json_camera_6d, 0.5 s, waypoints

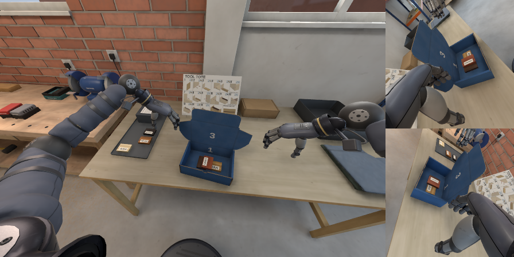R 336 82 496, 0 73 69, -86 -34 37, 80, tips 15 -1 125, 21 94 126, 4 94 126, -13 95 122, -28 96 107. L -126 -8 593, 1 73 68, -100 -1 2, 80, tips 15 1 125, 21 -94 125, 4 -95 125, -13 -95 121, -27 -96 107. Base. Head 11 43. Camera 617, 0 -73 -68
{"right": {"position": [0.336, 0.082, 0.496], "rotation": [-0.503, 0.594, -0.628, -0.864, -0.343, 0.368], "gripper": 0.080, "thumb": [0.015, -0.001, 0.125], "index": [0.021, 0.094, 0.126], "middle": [0.004, 0.094, 0.126], "ring": [-0.013, 0.095, 0.122], "little": [-0.028, 0.096, 0.107]}, "left": {"position": [-0.126, -0.008, 0.593], "rotation": [-0.019, 0.684, -0.729, -1.000, -0.008, 0.019], "gripper": 0.080, "thumb": [0.015, 0.001, 0.125], "index": [0.021, -0.094, 0.125], "middle": [0.004, -0.095, 0.125], "ring": [-0.013, -0.095, 0.121], "little": [-0.027, -0.096, 0.107]}, "base": [0.000, 0.000, 0.000], "head": [0.200, 0.751]}

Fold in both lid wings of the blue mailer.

{"right": {"position": [0.267, 0.031, 0.518], "rotation": [0.000, 0.828, -0.560, -0.999, -0.028, -0.042], "gripper": 0.079, "thumb": [0.015, -0.001, 0.125], "index": [0.021, 0.094, 0.126], "middle": [0.004, 0.094, 0.126], "ring": [-0.013, 0.094, 0.122], "little": [-0.028, 0.095, 0.107]}, "left": {"position": [-0.070, -0.033, 0.589], "rotation": [-0.507, 0.727, -0.463, -0.849, -0.327, 0.415], "gripper": 0.080, "thumb": [0.015, 0.001, 0.125], "index": [0.021, -0.094, 0.125], "middle": [0.003, -0.094, 0.125], "ring": [-0.013, -0.094, 0.121], "little": [-0.027, -0.096, 0.107]}, "base": [0.000, 0.000, 0.000], "head": [0.200, 0.751]}
